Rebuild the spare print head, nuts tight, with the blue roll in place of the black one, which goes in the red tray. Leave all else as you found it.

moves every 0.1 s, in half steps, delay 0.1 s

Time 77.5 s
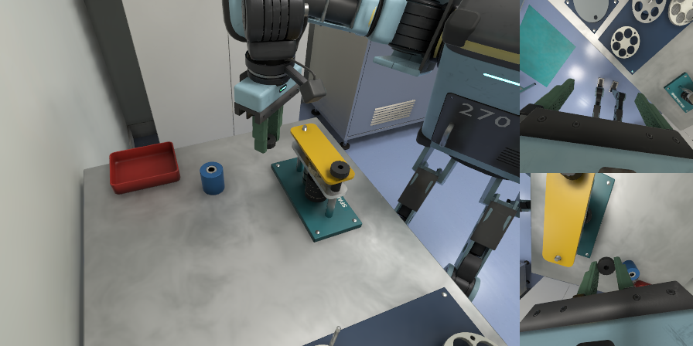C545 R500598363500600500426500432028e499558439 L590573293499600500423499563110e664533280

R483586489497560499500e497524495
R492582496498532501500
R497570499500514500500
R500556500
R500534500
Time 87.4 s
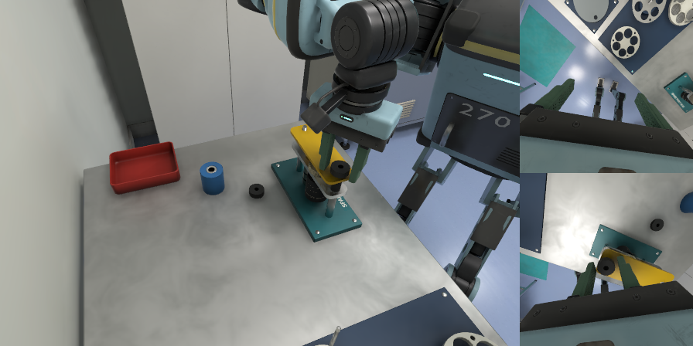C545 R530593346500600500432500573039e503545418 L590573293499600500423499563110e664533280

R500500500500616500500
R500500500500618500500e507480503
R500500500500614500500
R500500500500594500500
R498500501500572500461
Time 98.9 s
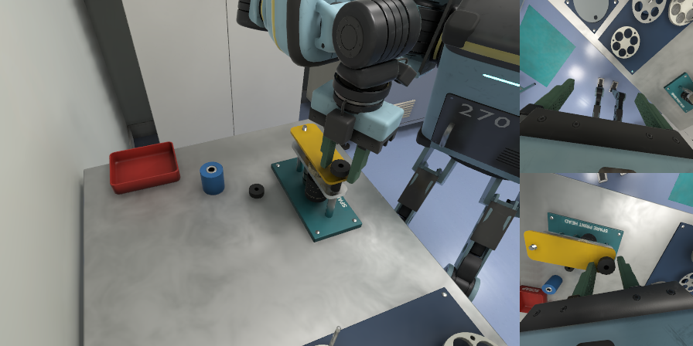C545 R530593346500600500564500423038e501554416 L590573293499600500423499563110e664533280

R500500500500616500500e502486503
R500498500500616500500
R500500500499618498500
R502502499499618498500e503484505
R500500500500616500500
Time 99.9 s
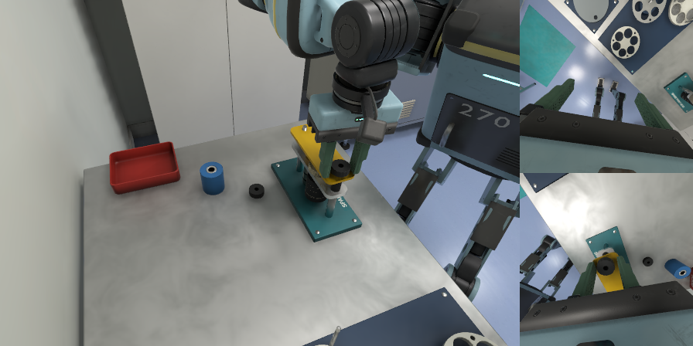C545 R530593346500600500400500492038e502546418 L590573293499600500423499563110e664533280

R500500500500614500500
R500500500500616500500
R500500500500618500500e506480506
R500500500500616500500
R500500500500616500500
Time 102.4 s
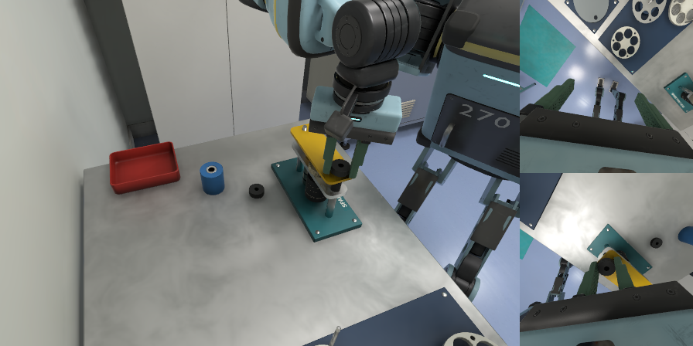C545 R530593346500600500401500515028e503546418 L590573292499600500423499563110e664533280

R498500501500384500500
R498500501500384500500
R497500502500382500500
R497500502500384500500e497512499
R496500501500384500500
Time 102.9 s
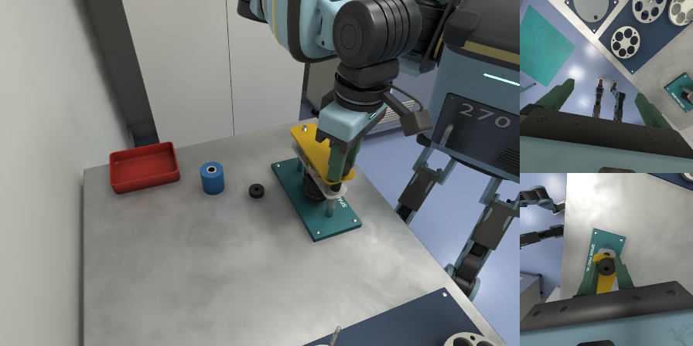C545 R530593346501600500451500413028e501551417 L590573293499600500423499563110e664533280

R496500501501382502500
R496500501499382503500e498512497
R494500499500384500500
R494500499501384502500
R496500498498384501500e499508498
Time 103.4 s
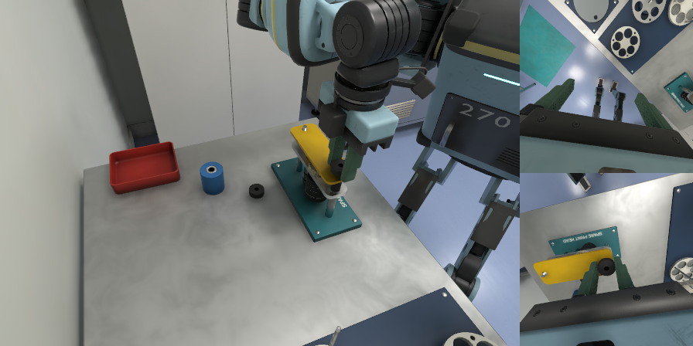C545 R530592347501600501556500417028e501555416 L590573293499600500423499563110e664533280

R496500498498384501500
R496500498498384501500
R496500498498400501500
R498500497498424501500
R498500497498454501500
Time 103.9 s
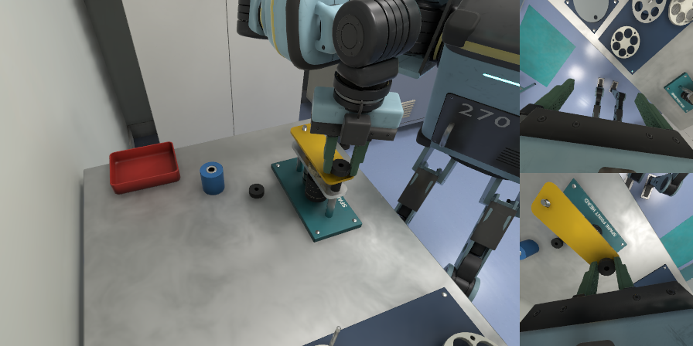C545 R530592347500600501600500498028e500558415 L590573293499600500423499563110e664533280

hold
hold
R498500497498500501510
hold
hold
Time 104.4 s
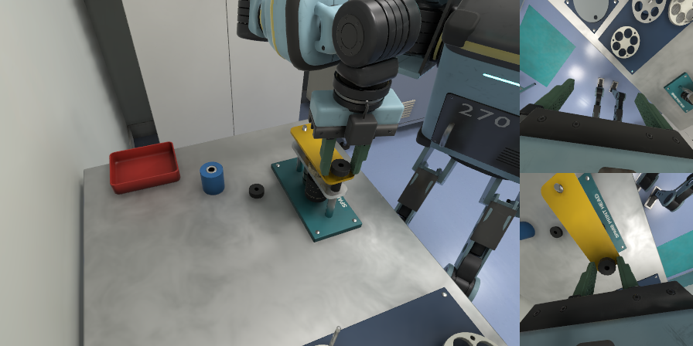C545 R530592346500600500600500506038e500558415 L590573293499600500423499563110e664533280

hold
R500500500500502500500
R500500500500522500500e501492502
R500500500500550500500
R500498500500580500500
R500500500499602498500e502486503
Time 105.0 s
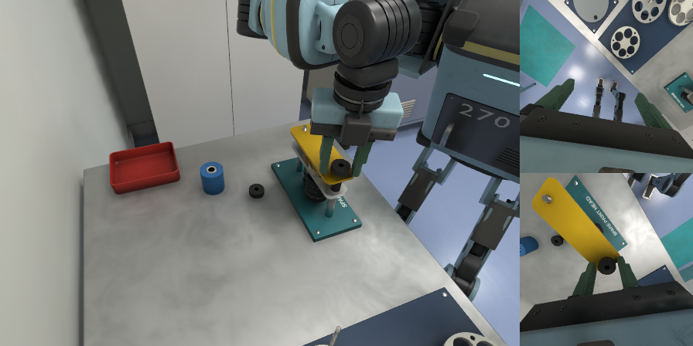C545 R530592346500600500598500480038e500557415 L590573293499600500423499563110e664533280

R500500500499612498500
R500500500500618500500
R502500499500618500500e502484506
R502500499500618500500
R500500500500616500500
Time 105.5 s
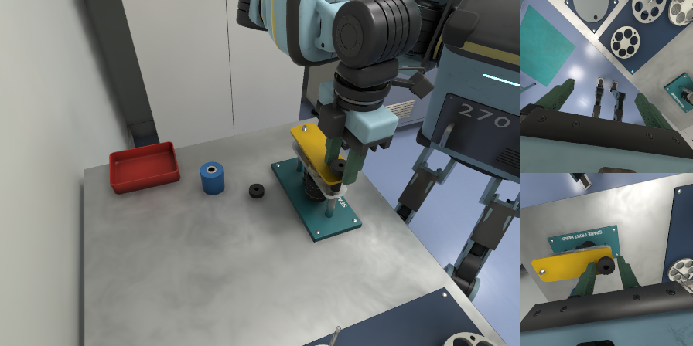C545 R530592346500600500518500402038e501553416 L590573293499600500423499563110e664533280

R500500500499616498500e501486509
R498500501499616498500
R500500500500618500500
R500500500500618500500e504484502
R500500500500616500500
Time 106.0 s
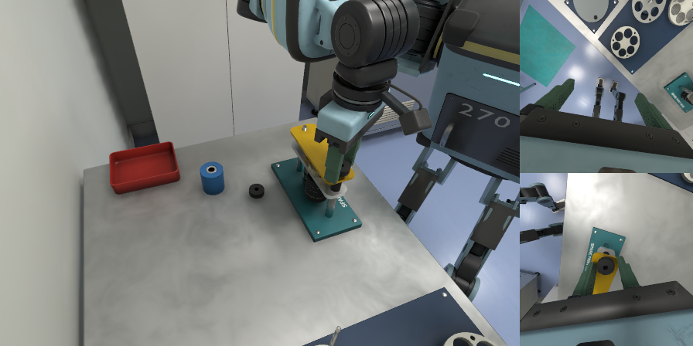C545 R530592346500600500421500439038e502549417 L590573293499600500423499563110e664533280

R500500500500616500500
R500500500500616500500e505482504
R500500500500618500500
R500498500500618500500
R500500500500616500500e506478506
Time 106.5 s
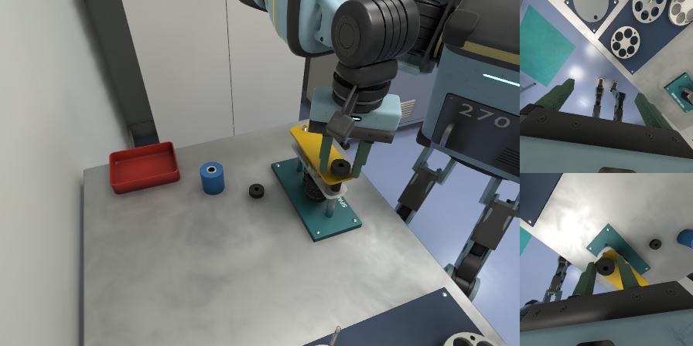C545 R530592346500600500406500534038e503546418 L590573293499600500423499563110e664533280

R500500500500616500500
R500500500500618500500
R500500500500616500500
R500500500500616500500e508478504
R500500500500616500500
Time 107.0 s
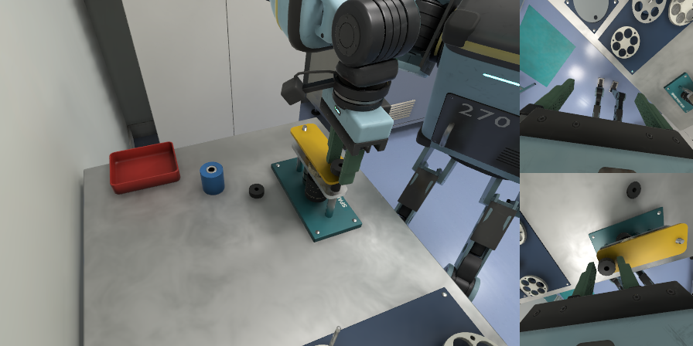C545 R530592346500600500487500599038e504541419 L590573293499600500423499563110e664533280

R500498500500600500500
R500500500500576500461
R500502500500544500500
R500500500500516500500
hold
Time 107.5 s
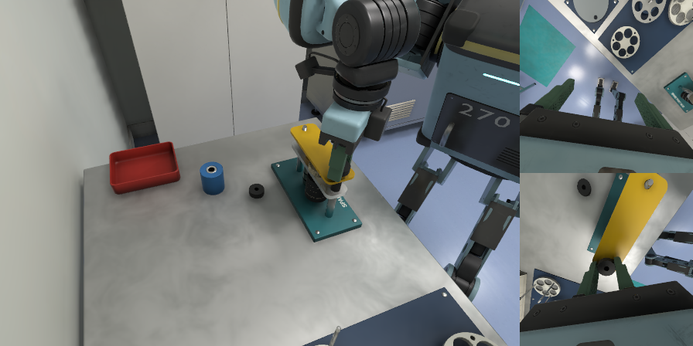C545 R530592346500600500554500584028e506537419 L590573293499600500423499563110e664533280

R499500498498498501500
R499500498498478501500
R499500498500450500500
R499500498500420500500e496510498
R499500498500396500500
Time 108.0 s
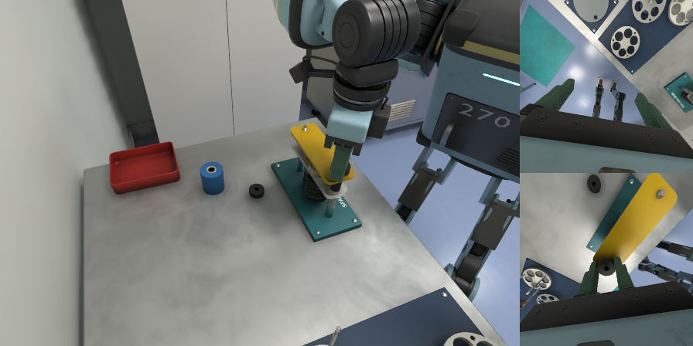C545 R530592346500600500522500597028e505539419 L590573293499600500423499563110e664533280

R500500500500386500500
R500498500500384500500e494516499
R500498500500384500500
R500498500500382500500
R500498500500384500500e494514499
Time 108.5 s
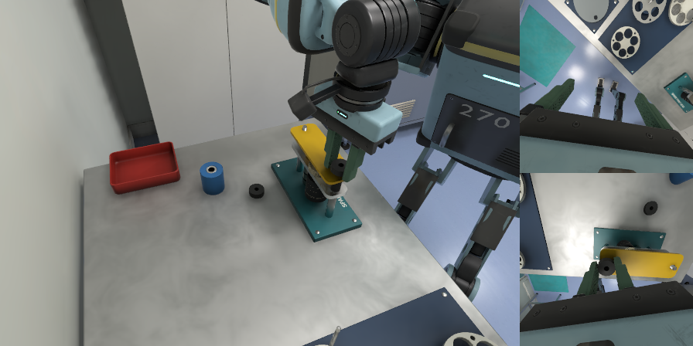C545 R530592346500600500424500565028e503544418 L590573293499600500423499563110e664533280

R500498500500384500500
R498498501500382500500
R498498501500384500500
R498498501500382500500e497510499
R498498501500382500500
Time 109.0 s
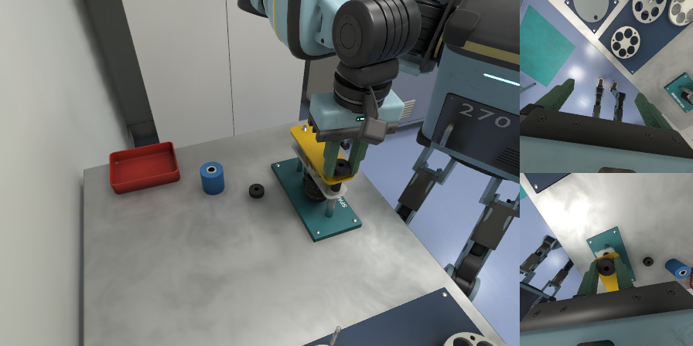C545 R530592346501600500408501461028e502548417 L590573293499600500423499563110e664533280

R497498502500384500500
R497498502500384500500
R496498501501384502500e498510497
R496498501499384503500
R496498501498384501500
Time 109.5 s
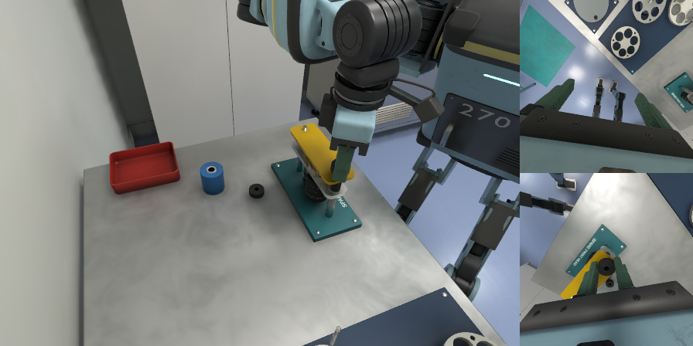C545 R530592346501600500482500402028e501552416 L590573293499600500423499563110e664533280

R496498501501382502500e498512497
R496498498499382503500
R496500498500384500500e499508496
R496500498500384500500
R496498498498384501500
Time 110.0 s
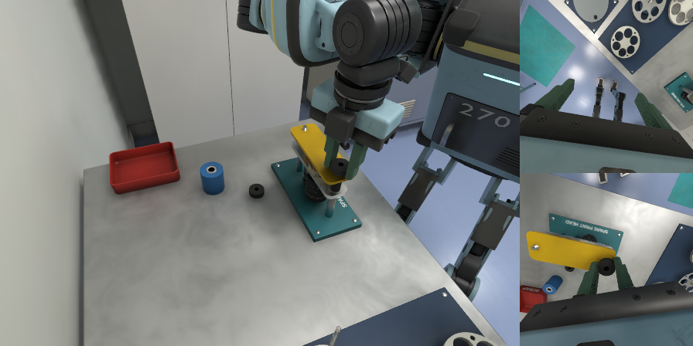C545 R530592347501600501586500449028e501556415 L590573293499600500423499563110e664533280

R498498497498402501500
R498496497499424503500e501500497
R502498499501454502500
hold
R501500502
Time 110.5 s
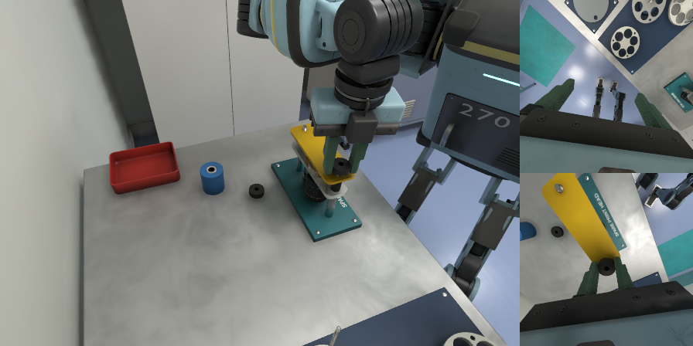C545 R530591346499600500600501505028e500557415 L590573293499600500423499563110e664533280

hold
hold
R497488499500504500500
R496476498500510500500
R489476498500536500500
R479484497500566500500e503478508
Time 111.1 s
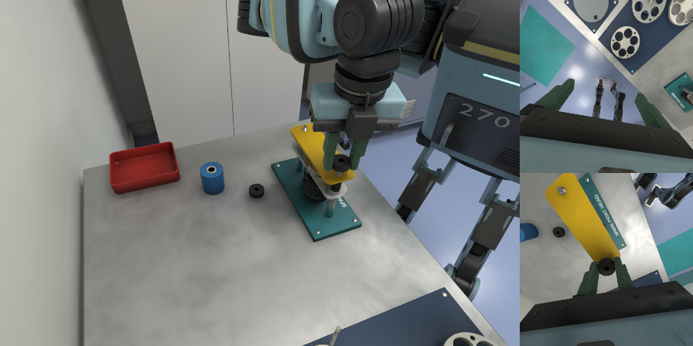C545 R529588346500600500600500498028e501555414 L590573293499600500423499563110e664533280

R472492497500588500500e504466517
R468496495500600500500e502474518
R466500496497606499500e502484511
R466500496498606501500
R465500494500606500500
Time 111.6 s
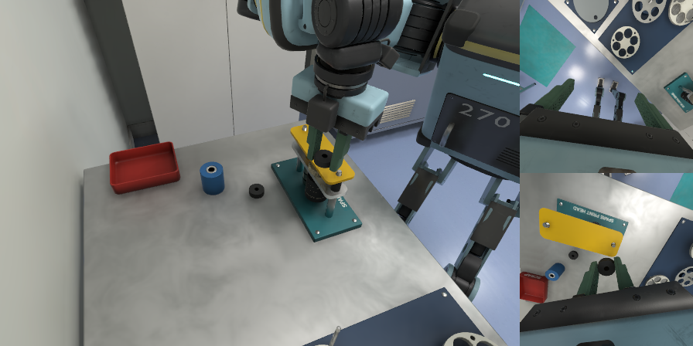C545 R522587345500600500569500428028e501550417 L590573293499600500423499563110e664533280

R465500494500608500500
R468504495498608501500e501494504
R468512495498606501500e501490509
R466534496500606500500
R466560496500606500500
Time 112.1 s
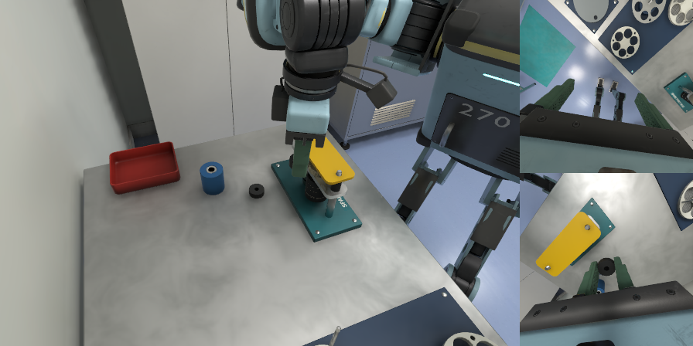C545 R513588344500600500476500403028e502548419 L590573293499600500423499563110e664533280

R468580495498602501500
R471588496498594501500
R480588499497570499500
R488586501500544500500
R496576501500520500500
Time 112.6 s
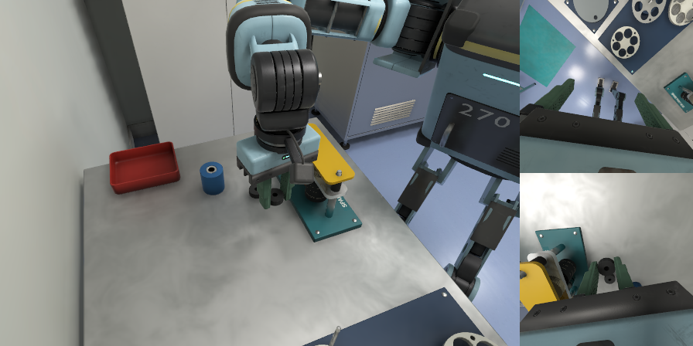C545 R505608343500600500410500457028e500556420 L590573293499600500423499563110e664533280

R499562498
R500540500
R500520500500500500500
R500508500
hold
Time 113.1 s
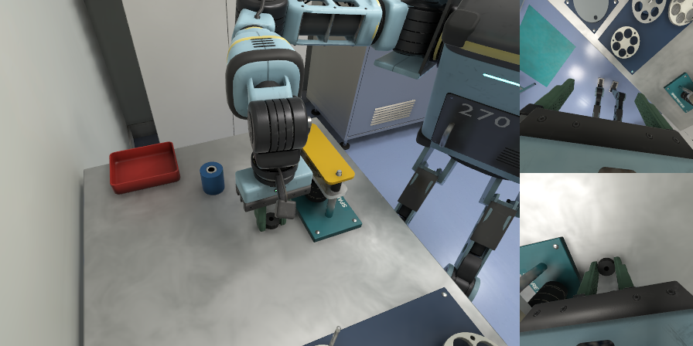C545 R504623343500600500406500465028e499563419 L590573293499600500423499563110e664533280

hold
R500502500500500500516
hold
R500500500
hold
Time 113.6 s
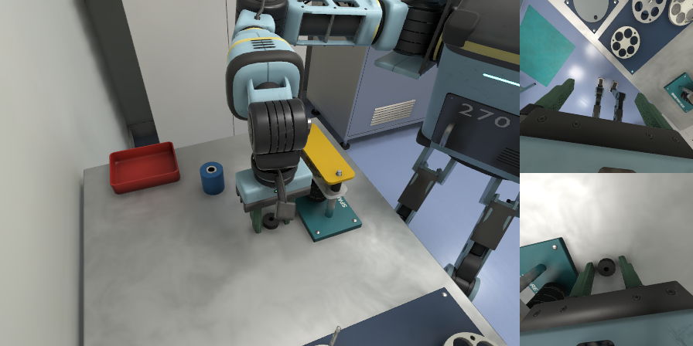C545 R504623343500600500406500465044e499563419 L590573293499600500423499563110e664533280

hold
hold
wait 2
R500488500
R500472500500500500522
R500442500
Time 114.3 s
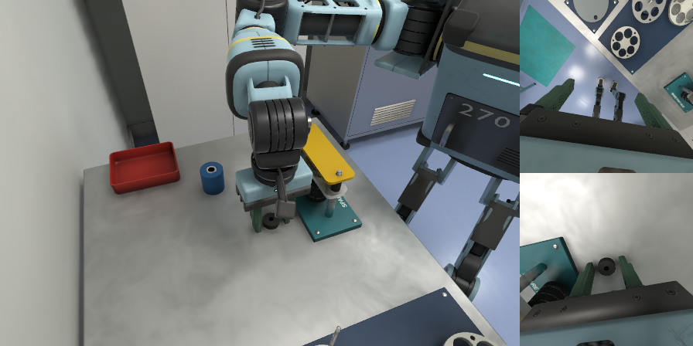C545 R504621343500600500406500465044e499562420 L590573293499600500423499563110e664533280

R500416500
R500400500e508454497
R504400502e509454499
R517412515500502500500e507462507
R536430532e504470521
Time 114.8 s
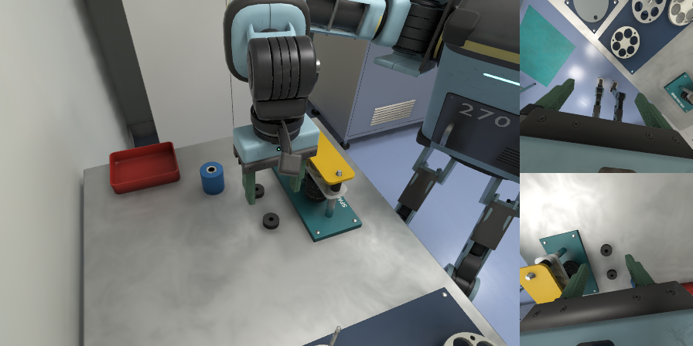C545 R505597343500600500406500465066e501551421 L590573293499600500423499563110e664533280

R555458550e501478538
R570482562
R567498561
R559502552
R539514534
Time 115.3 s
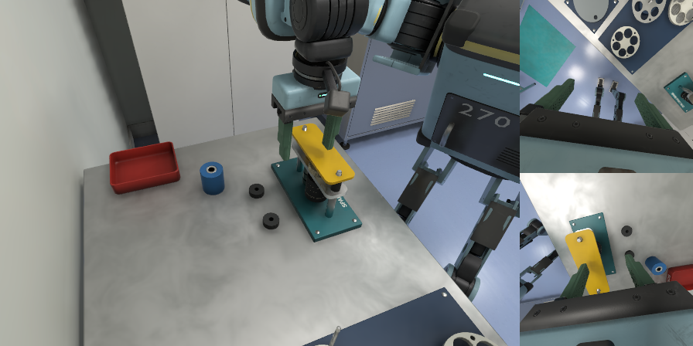C545 R520589357499600499406499466066e500549432 L590573293499600500423499563110e664533280

R520526516
R506528506
R501522502
hold
R502504499
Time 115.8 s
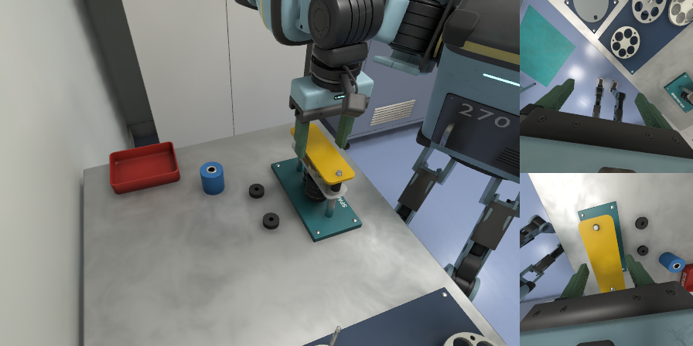C545 R524595361500600500406500466066e500551433 L590573293499600500423499563110e664533280

hold
R500500500500500500460
R500500500500500500460
R500500500500500500460
R500500500500500500460
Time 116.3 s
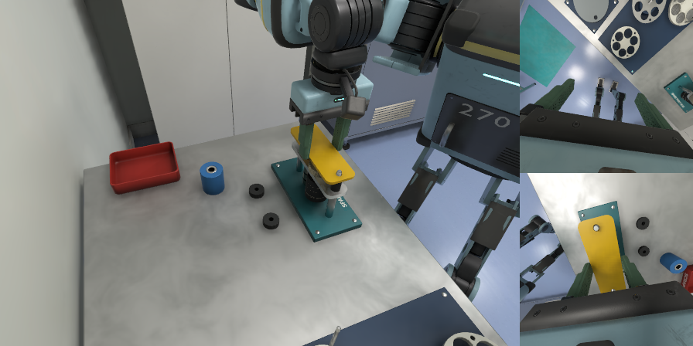C545 R525595361500600500406500466051e500551433 L590573293499600500423499563110e664533280

R500500500500500500490
R500500500500500500490
R500500500500500500490
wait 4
R500492500
R500482500
R499468498
R499462498
R491470494e505482497
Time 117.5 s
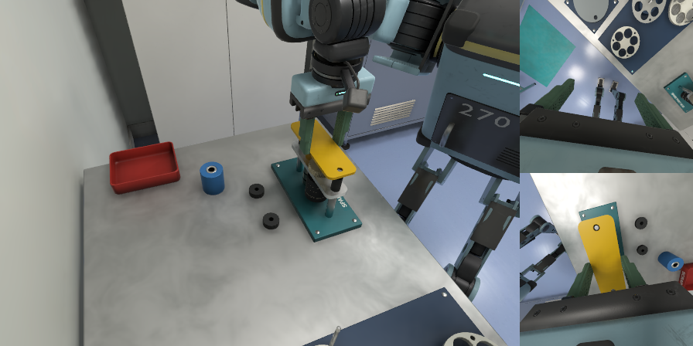C545 R525591361500600500406500466051e500550433 L590573293499600500423499563110e664533280

R481484489
R464494478
R449500467
R439502459
R435502457
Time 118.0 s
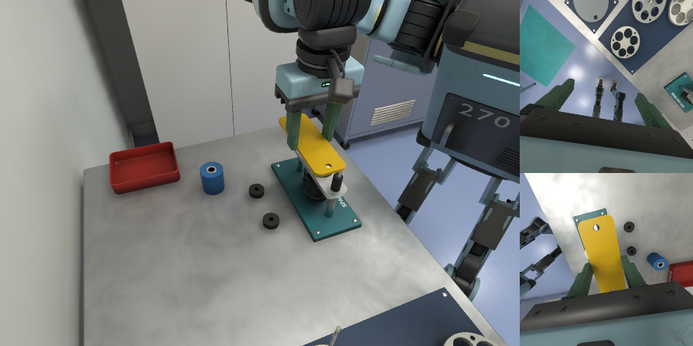C545 R516587355501600500406501466051e500548428 L590573293499600500423499563110e664533280

R434502455
R432506456e504498463
R432520456
R432534456
R432552456
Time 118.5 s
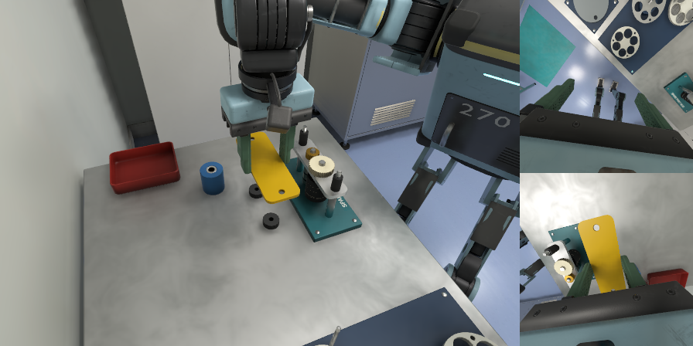C545 R499589344501600500406501466051e501549420 L590573293499600500423499563110e664533280

R432562456
R435568457
R435568457499498503500
R440568461
R451568466
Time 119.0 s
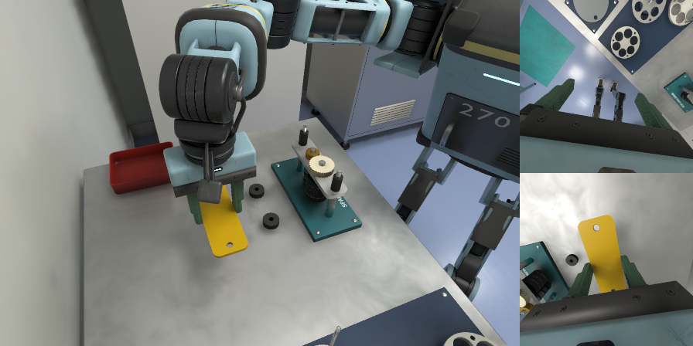C545 R481605332501600500406501466051e503557406 L590573293499600500423499563110e664533280

R464564476
R478556486
R491544494
R499530498
R500518500
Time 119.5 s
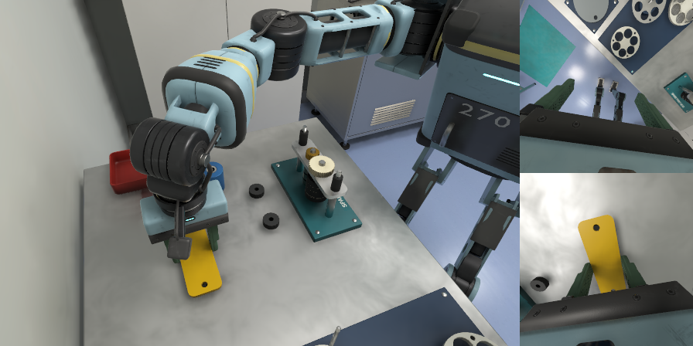C545 R473621327500600500406500465051e506566396 L590573293499600500423499563110e664533280

hold
R500506500
hold
hold
R500504500500500500515
R500500500
